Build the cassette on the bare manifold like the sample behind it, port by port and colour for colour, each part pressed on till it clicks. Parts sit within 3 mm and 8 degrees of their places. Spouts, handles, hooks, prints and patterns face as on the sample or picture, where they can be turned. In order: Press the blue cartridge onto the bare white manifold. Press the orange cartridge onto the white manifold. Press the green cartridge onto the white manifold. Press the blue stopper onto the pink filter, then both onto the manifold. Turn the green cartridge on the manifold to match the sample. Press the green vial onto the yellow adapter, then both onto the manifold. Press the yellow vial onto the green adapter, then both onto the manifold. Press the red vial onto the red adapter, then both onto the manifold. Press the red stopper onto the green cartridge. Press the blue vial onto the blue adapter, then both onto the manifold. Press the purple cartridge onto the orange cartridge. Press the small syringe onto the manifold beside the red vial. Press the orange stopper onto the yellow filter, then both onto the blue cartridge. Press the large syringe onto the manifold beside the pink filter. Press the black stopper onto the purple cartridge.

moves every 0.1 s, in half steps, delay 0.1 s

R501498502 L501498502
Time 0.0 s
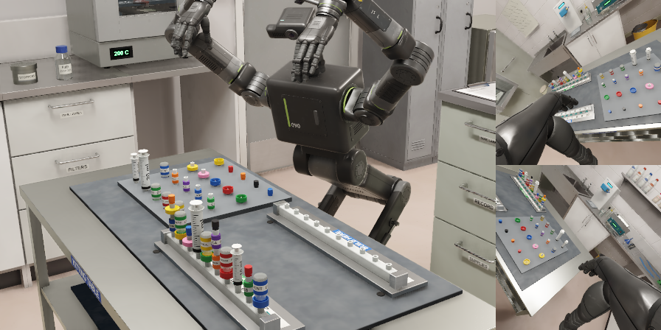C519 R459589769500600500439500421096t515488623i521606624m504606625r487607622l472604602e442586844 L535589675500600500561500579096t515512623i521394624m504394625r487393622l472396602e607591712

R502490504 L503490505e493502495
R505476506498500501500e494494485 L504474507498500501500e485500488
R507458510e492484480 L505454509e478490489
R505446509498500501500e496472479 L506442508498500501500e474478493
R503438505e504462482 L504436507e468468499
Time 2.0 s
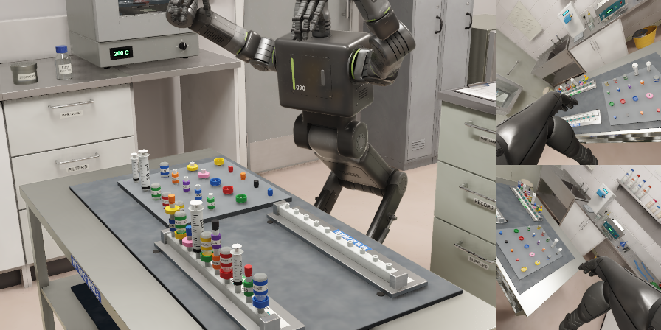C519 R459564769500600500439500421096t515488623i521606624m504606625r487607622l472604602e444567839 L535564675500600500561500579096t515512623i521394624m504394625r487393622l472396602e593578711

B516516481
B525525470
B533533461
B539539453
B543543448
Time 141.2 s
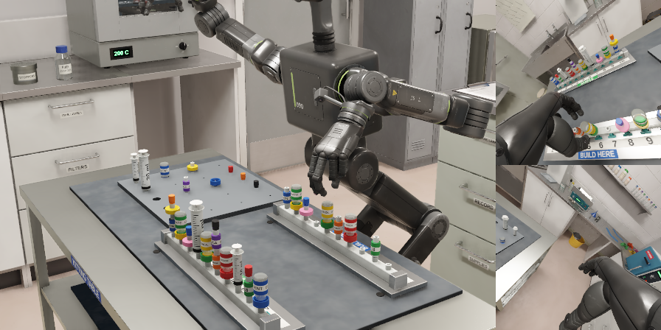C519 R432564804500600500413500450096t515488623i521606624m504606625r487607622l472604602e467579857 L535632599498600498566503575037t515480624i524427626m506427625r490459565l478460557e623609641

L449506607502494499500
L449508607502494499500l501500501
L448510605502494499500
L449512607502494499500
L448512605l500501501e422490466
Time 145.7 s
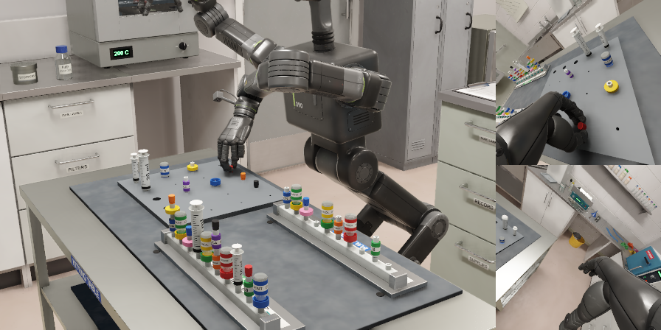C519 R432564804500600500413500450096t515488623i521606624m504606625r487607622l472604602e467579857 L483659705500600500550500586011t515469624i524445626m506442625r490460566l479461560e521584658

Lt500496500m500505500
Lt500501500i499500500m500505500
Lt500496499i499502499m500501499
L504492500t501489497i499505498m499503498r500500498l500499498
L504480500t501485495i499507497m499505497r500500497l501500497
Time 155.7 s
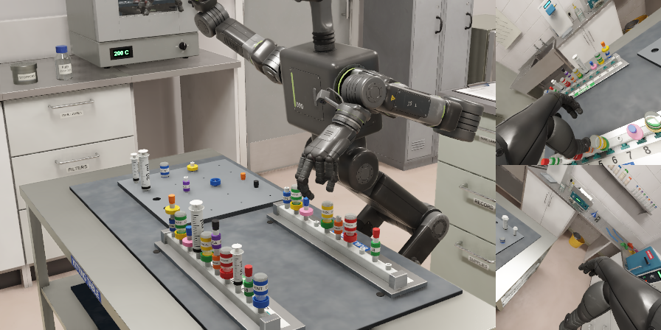C519 R432564803500600500413500450096t515488623i521606624m504606625r487607622l472604602e467579857 L528631591498600497579503562046t515484624i524423625m506423626r490459566l478460559e616609636

L426502592503488501500l501501501
L424504593502488499500e453472483
Re504498503 L426504592502490499500e445464481
L426504592500490500500e435460482
L427506591500488500500e425458485
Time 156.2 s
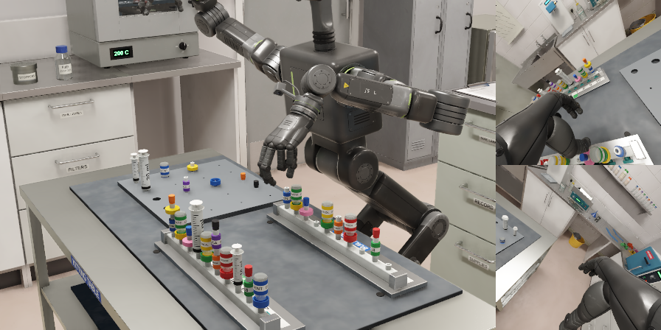C519 R432564803500600500413500450096t515488623i521606624m504606625r487607622l472604602e467579858 L509632614499600498572503569046t515484624i524423625m506423626r490459566l479461560e603601632

L426506592503488501500
L427508589503488501500
L425508590502490499500
L426508592502490499500
L427508591502488499500e386460514
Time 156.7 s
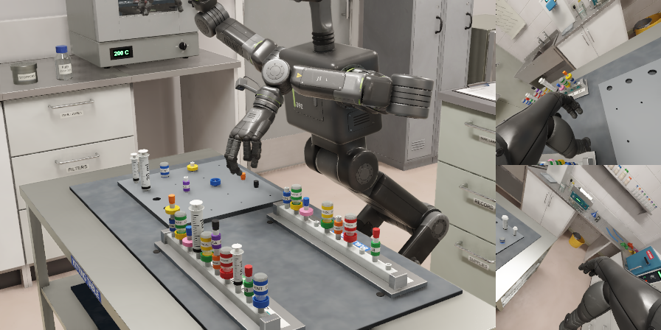C519 R432564804500600500413500450096t515488623i521606624m504606625r487607622l472604602e467579857 L490634637499600498565502576046t515484624i524423625m506423626r490459566l479461560e578591630

L429510590500488500500
L427510591500490500500
L429512590501490502500
L428512588503488501500e387484547
L428514588503488501500e386486558
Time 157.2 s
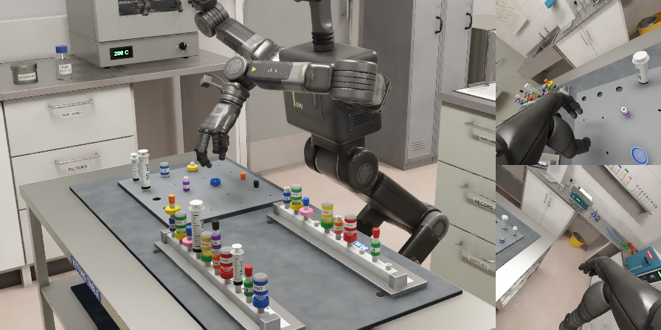C519 R432564804500600500413500450096t515488623i521606624m504606625r487607622l472604602e467579857 L471638661499600499557501582046t515484624i524423625m506423626r490459566l479461560e548585638

L429514590500490500500e393490564
L429514590500490500500e397498571
L430516587500490500500e402504577
L432518586501490502500e410512582
L435520583501490502500e418516585
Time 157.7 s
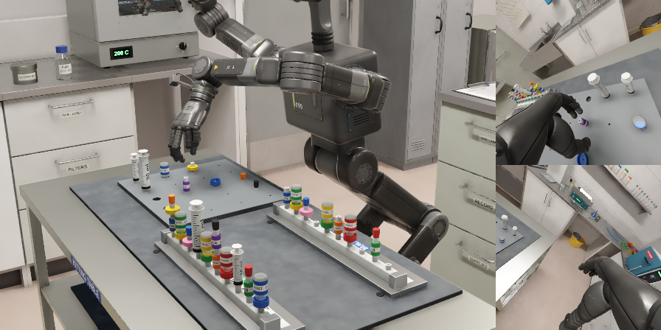C519 R431564804500600500413500450096t515488623i521606624m504606625r487607622l472604602e467579858 L451642684500600499549501587046t515484624i524423625m506423626r490459566l479461560e522584657

L443522572503490501500
L454520559501492502500
L473518539
L486512521500498500500
L495506507
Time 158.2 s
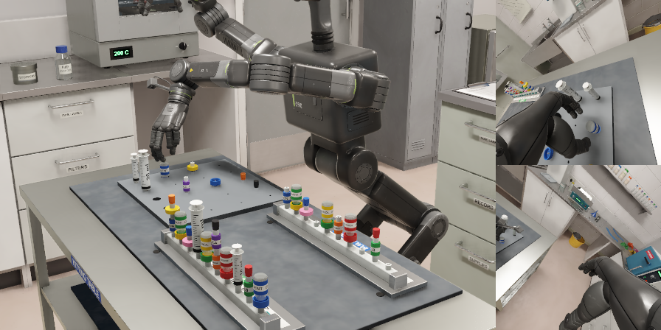C519 R431564804500600500413500450096t515488623i521606624m504606625r487607622l472604602e467579857 L439648699500600500543500590046t515484624i524423625m506423626r490459566l479461560e510589671

hold
hold
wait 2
L504498498
L504498495
L506498495
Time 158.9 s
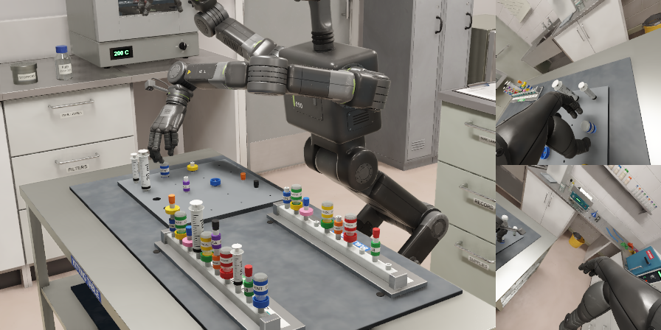C519 R432564804500600500413500450096t515488623i521606624m504606625r487607622l472604602e467579858 L439648700501600500543500590046t515484624i524423625m506423626r490459566l479461560e510589671

hold
hold
hold
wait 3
L499506498t500495500i500504500m500506499
L497518499
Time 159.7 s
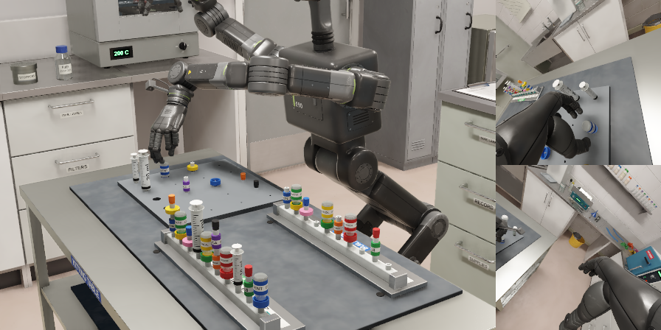C519 R432564804500600500413500450096t515488623i521606624m504606625r487607622l472604602e467579858 L439649699500600500543500590044t515483624i524424625m506425625r490459566l479461560e510590671

L499528498t500495500i500504500m500505500
L501528497t500496500i500504500m500504500
L502520499t500496500i500504500m500504500
L502510499t500496500i500504500m500505500
L503502501t500496500i500504500m500504500
